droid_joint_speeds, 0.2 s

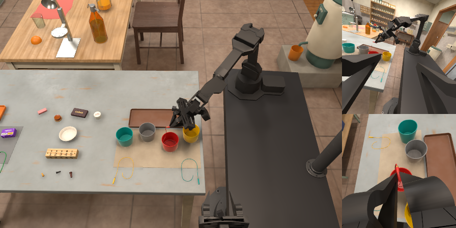R joints 54 18 92 -32 44 -125, 431 -86 158, 58 17 -80, 30 -95 1, 5. L joints 9 -25 152 93 75 55, 244 243 254, 9 -99 -11, -100 -9 2, 66. Camera 364 587 1127, 6 -60 -79, -100 -9 -1

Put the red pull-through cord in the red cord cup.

[-0.07, 0.34, -0.02, 0.25, 0.00, -0.09, 1.00, 0.00, 0.00, 0.00, 0.00, 0.00, 0.00, 0.00]
